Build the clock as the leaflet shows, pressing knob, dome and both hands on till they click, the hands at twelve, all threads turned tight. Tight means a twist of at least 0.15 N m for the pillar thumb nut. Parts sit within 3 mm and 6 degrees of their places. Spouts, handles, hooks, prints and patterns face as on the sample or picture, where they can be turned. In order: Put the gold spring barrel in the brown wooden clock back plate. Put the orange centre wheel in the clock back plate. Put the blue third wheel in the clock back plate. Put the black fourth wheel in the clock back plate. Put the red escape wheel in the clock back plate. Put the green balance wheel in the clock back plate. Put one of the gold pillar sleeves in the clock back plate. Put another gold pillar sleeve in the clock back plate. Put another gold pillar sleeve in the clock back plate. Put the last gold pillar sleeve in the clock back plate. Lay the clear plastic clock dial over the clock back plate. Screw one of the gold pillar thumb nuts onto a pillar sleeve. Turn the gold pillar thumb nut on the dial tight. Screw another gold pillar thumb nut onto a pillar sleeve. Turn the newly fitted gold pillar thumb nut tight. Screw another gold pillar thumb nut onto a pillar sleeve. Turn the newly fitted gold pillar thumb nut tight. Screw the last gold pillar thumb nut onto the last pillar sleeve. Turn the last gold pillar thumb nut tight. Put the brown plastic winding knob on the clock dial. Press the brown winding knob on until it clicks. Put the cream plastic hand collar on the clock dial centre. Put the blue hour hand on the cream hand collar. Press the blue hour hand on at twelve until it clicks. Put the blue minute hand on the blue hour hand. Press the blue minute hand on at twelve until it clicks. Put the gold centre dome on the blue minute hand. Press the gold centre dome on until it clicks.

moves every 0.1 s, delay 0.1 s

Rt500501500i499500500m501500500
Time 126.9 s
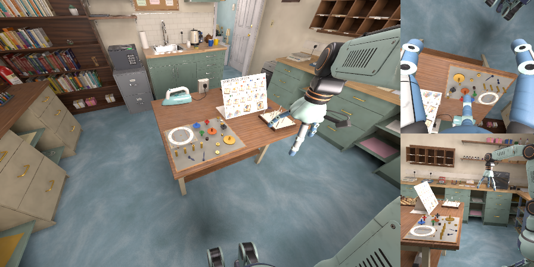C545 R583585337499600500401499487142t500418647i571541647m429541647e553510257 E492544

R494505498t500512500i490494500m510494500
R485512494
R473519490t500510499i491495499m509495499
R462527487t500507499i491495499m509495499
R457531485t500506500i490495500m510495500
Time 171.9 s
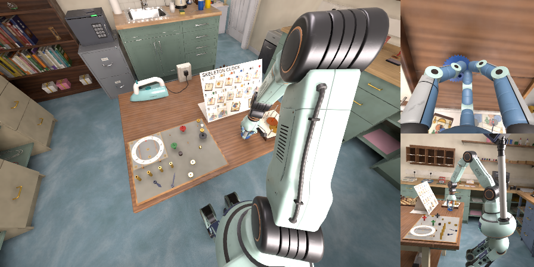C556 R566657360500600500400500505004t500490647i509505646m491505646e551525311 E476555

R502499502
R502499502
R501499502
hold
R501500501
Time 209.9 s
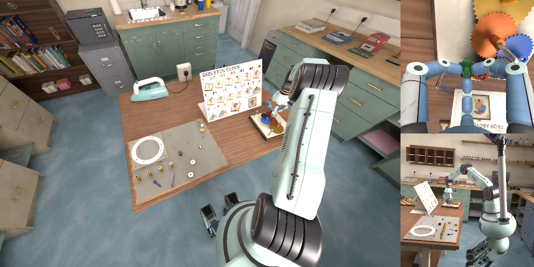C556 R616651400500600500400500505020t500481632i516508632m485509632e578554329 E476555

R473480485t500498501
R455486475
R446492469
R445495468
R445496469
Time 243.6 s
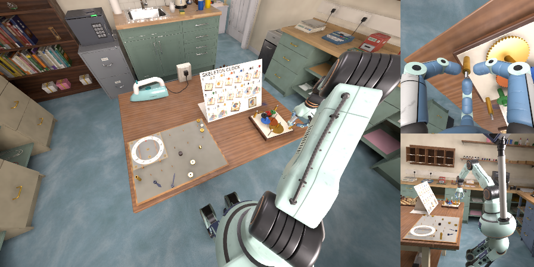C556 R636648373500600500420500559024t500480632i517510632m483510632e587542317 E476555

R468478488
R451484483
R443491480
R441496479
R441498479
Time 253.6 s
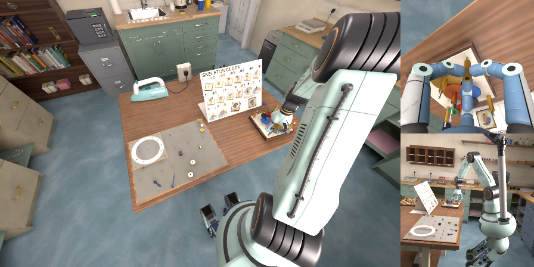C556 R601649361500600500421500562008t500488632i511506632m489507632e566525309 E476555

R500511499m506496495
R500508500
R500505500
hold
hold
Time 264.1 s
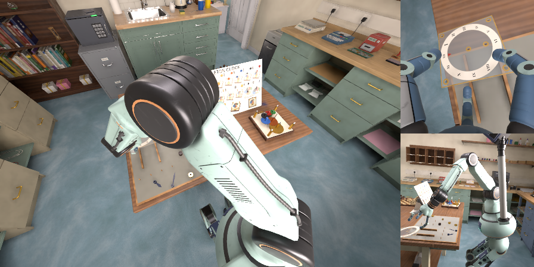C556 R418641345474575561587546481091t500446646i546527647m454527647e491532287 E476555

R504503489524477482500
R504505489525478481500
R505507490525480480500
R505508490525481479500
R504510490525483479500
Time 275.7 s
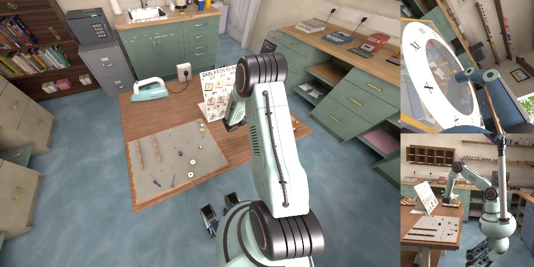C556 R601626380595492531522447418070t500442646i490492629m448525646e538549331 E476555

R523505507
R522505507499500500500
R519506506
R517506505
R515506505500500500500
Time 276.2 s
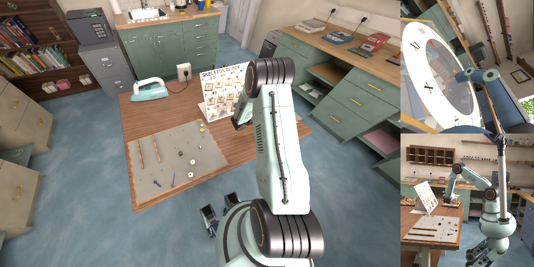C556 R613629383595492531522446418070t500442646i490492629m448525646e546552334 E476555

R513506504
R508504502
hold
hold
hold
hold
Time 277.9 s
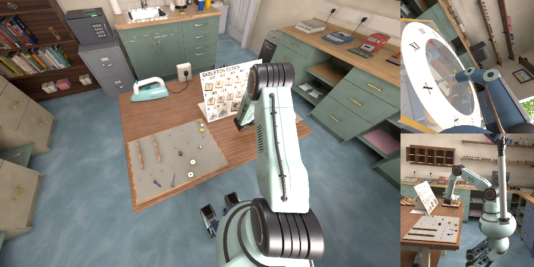C555 R617633385595492531522448418068t500443646i490493630m449526646e550557336 E476555

R500504500i500505496m503500500
Ri496503493m502500500
Ri492500491
Ri490495490
hold
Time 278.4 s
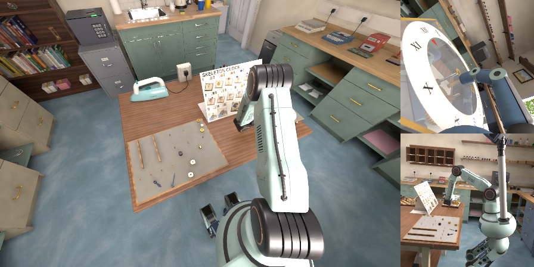C556 R617634385595493531522448418061t500445646i493499627m453528646e550558337 E476555

hold
R501501499i497492500
Ri495489499
R502501500i494487497
Ri492488494
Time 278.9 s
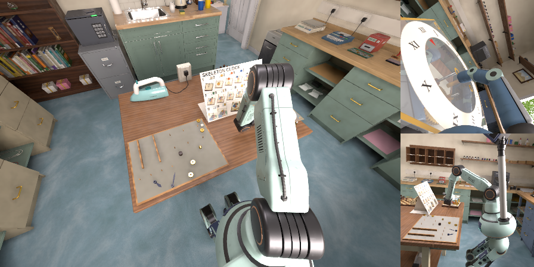C555 R617634385595493531522447418064t500444646i492494630m452526646e550557337 E476555

R501499500i491491489
Rt500503500i491494487
hold
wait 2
R499500502
R497501502
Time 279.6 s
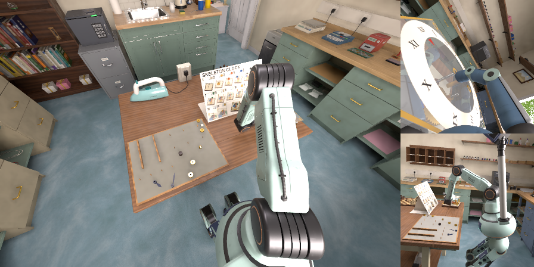C556 R618634385595493531522447418067t500443646i491492630m450525646e550557336 E476555

R495501502
R493500501
R490500500
R487500498
R486500497
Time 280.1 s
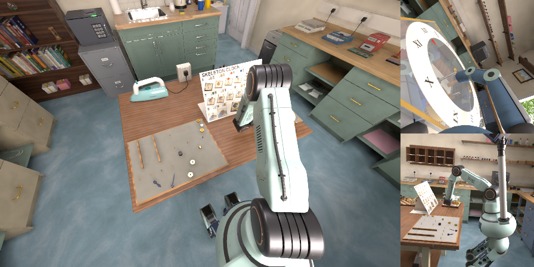C556 R615635385595493530522447418067t500444646i491493630m449526646e548558337 E476555

R487500497
R491500497
hold
R497500499
hold
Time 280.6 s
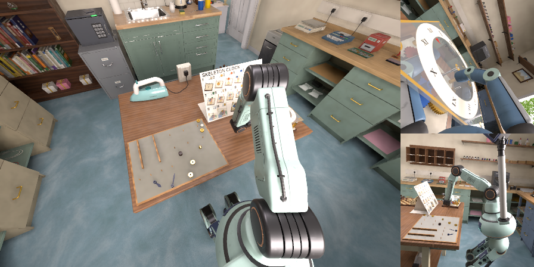C556 R612635384595492531522447418067t500444646i491491630m450526646e546558336 E476555

R496500499
R493501498
R489501496
R487502496
R487502496
R487501496
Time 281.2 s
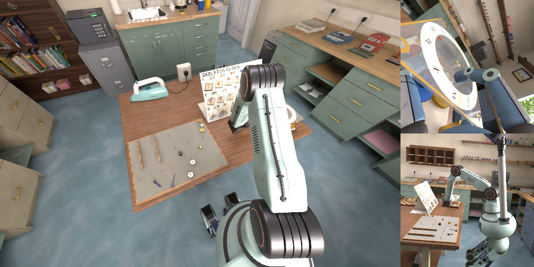C556 R608635383595492531522447418068t500444646i491491629m450526646e544558336 E476555

R487500496
R487500496i499507497
R487500495i500511498
R487500495i501513498
R489500496t500501500i500507497
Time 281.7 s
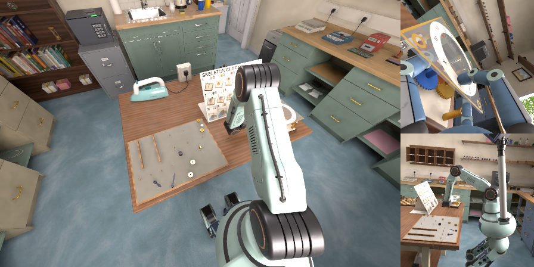C556 R602636381595493531523447418064t500445646i491499628m451527646e540557336 E476555

Ri498499496
Ri496489497
R501501500
R502501501
Ri498492500
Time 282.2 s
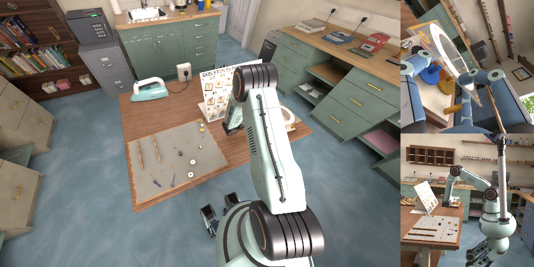C556 R601636380595493531523447418064t500444646i490497627m451525646e539557336 E476555

Ri498491499m503503500
Ri498489498
Rt500503500i496491494
Ri494494491
R501499501501501499500i492497489
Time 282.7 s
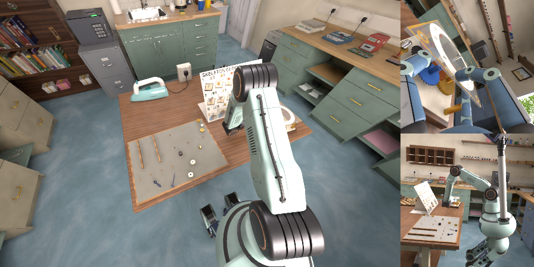C556 R601636380595493530523447418066t500443647i492491630m451525646e539557336 E476555

R500499502502502499500
R500499502502503500500
R500499501501503500500
R499499501501503500500
R499499501
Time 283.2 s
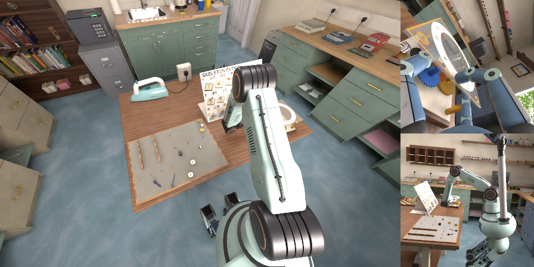C556 R601636381596493526519449416066t500444646i491492628m450525646e539558336 E476555

R500499501501501499500
hold
hold
hold
R500500500499500501500
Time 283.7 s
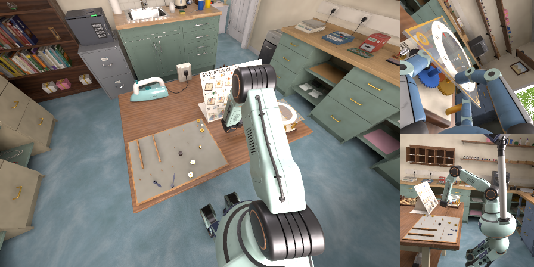C556 R601635381597492524517450415066t500444646i490492627m451526646e538559336 E476555

hold
R499501499499500502500
hold
R500502500500500501500
R500504500
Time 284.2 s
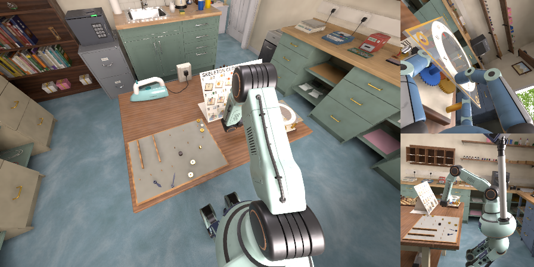C556 R601636381597496524519449416067t500444646i490492627m451526646e538557336 E476555

R500504500
R500504500
R500503500
R500502500
hold
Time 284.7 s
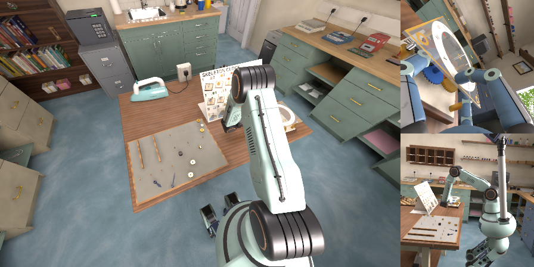C556 R601638381597496524519449416067t500444646i490492627m451526646e538559336 E476555

hold
hold
R500501500500500500500
R500502501499501501500
R500502501
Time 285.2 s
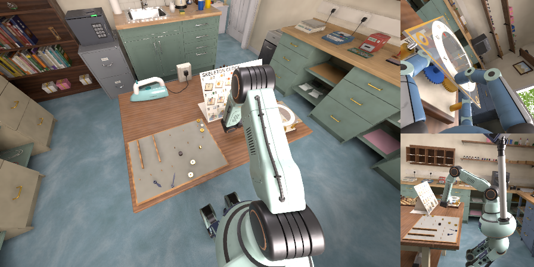C556 R601639381597497524519449416067t500444646i490492627m451526646e538559337 E476555

R500502500
R500504499
R500505500
R500506500
R500506500
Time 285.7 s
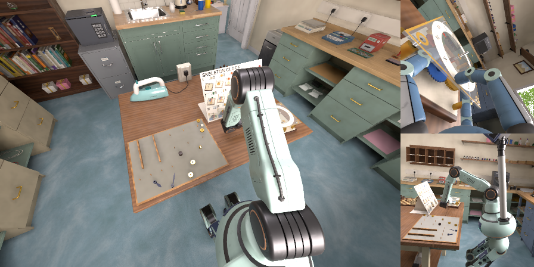C556 R601641381597497523519449416067t500444646i490492627m451526646e538560337 E476555

R500505500
R500505500
hold
R500502500
hold
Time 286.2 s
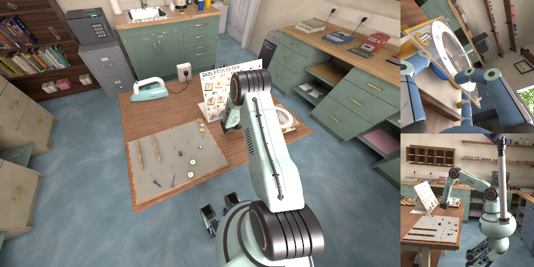C556 R601643381597497523519449416066t500444646i490492627m451526646e538563338 E476555

hold
Ri506503509
Ri518510515
hold
R500500500500500500500i517509509
Ri515509505
Ri515509504
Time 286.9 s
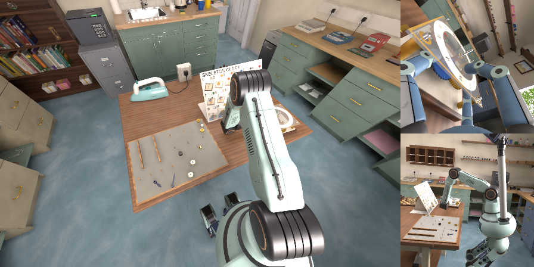C556 R601644381597497524519449416061t500446647i507501642m453527646e538563338 E476555

Ri515509503
Ri516509502
Ri514508501
hold
hold
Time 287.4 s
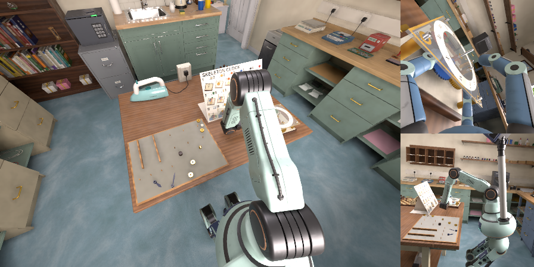C556 R601644381597497524519449416078t500446646i530515646m453528646e538563338 E476555

R495502498
R488503497
R478502495
R472499493
R475493493
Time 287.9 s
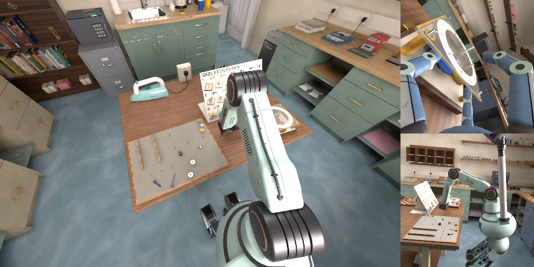C556 R595645380597497524519449416081t500446646i535517646m453528646e534564338 E476555

R483488495i501501500
R491491498i501502500
Ri501503500
hold
hold
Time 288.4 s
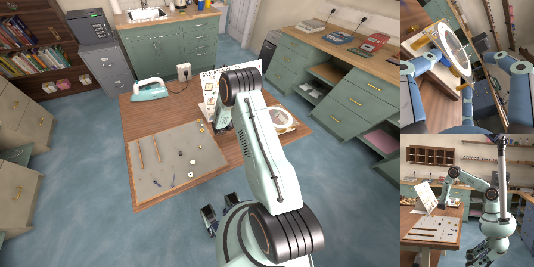C556 R587641378597498524519449416082t500446646i535519646m454528646e529560336 E476555

R498493499501500501500t500504500i497499493m505496500
R494485499502500504500t500512497i492496486m510493498
R480479499507501513500t500512496i492496488m510493496
R466478498513502523500t500512493i492495493m510493492
R457484497516504529500t500512491i497498498m512493489
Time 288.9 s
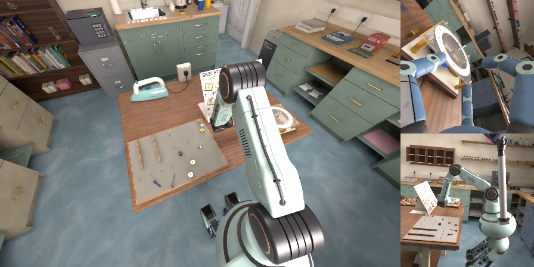C556 R583636377597505523523455414063t500457644i528516635m462522644e527552331 E476555

R453492497517507531500t500513490i496498499m511494490
R452498498516510532500m509495494
R452502498516512532500t500505497m502499498
R453505498515514532500t500501501i499499499m501499499
R453508498513516532500t500495504i496497498m504497498
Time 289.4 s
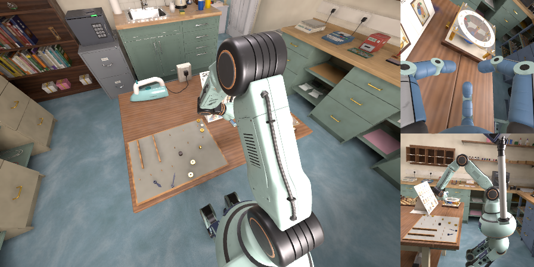C556 R558633376584551520523500403038t500473632i523513633m476514633e524532315 E476555

R453511498511518531500t500496501i500499500m502499500
R454513498509520531500t500500498i501500501
R454515498507522531500t500503497
R455517498505523529500
R455520498503523528500t500503500
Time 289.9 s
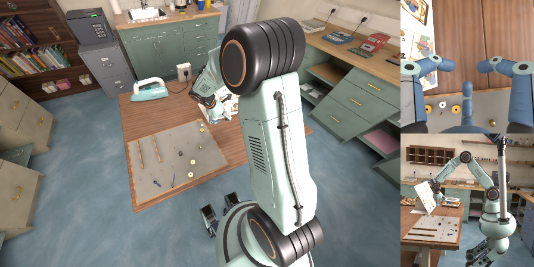C556 R531640375549587511481523405037t500471633i522512633m478513632e524527309 E476555

R457523498501524528500
R461527498499523525500
R465530499497520522500
R478526499497513515500
R490519499498507507500
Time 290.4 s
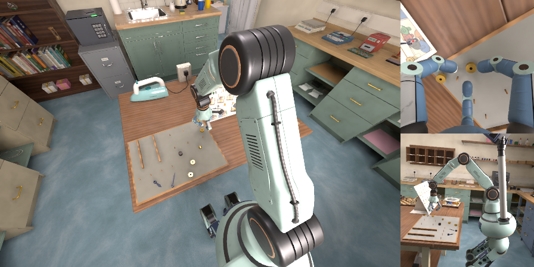C556 R506653374507600501437505423036t500474633i523512633m478513632e524531314 E476555

R497511499499503503500
hold
hold
hold
hold
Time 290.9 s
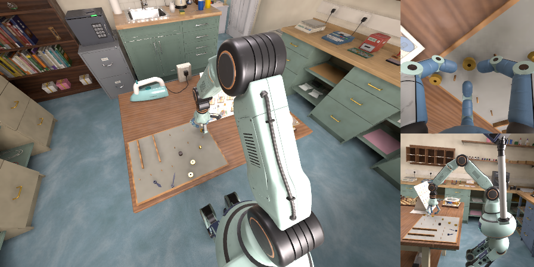C556 R503658374500600500432500427036t500474633i523512633m478513632e524534316 E476555

R501507498500495500500t500505500i495498500m504497500
R501513497500491500500
R501515498500493500500i495498500m504497500
R500513499t500503500i495497500m504498500
R500508499t500503500i496497500m504498500
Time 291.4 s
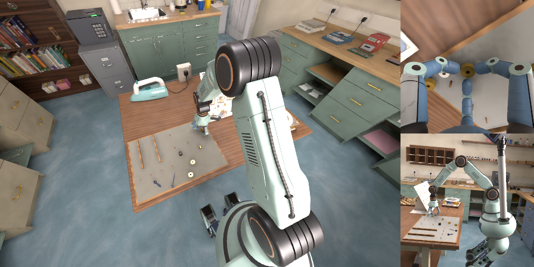C556 R504664373500600500439500421026t500479633i518510633m482510632e523536318 E476555

R500503500t500503500i495497500m504498500
Rt500501500i499500500m500501500
Rt500501498i497499497m503499498
R500501500t500503497i494497496m506497496
Rt500504497i492496495m508495495
